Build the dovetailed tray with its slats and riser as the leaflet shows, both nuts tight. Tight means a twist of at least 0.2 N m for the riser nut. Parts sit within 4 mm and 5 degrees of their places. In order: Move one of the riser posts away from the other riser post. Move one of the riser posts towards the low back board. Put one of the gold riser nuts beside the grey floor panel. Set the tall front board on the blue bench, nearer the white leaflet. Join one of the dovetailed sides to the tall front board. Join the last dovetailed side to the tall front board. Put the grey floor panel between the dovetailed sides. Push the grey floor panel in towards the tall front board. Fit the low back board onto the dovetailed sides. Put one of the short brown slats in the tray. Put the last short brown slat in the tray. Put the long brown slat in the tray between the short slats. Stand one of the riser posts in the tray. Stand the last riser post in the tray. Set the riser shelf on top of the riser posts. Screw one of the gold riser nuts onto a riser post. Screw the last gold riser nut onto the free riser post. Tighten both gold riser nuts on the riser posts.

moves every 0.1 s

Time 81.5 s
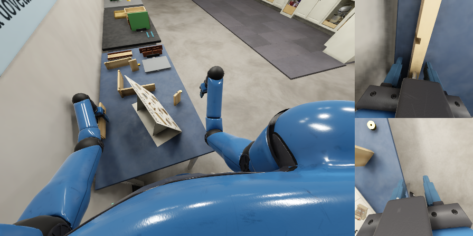C557 R553646395499595530596493526042e554636312 L375678360500600500595500531050e416617291

hold
hold
L500499500500500500462
hold
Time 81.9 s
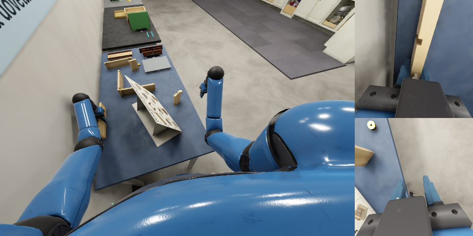C557 R553646395499595530596493526042e554636312 L375678360500600500595500531020e416617291

hold
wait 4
L500488500
L501475501
L503463505
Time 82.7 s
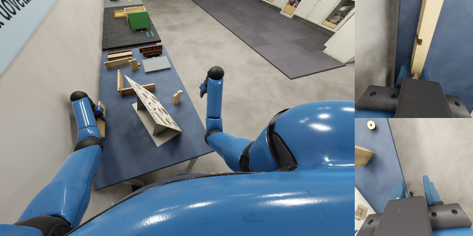C558 R553646395499595530596493526042e554636312 L375673360500600500595500531019e416617291

L506456509
L510454514
L512455518
L513456520
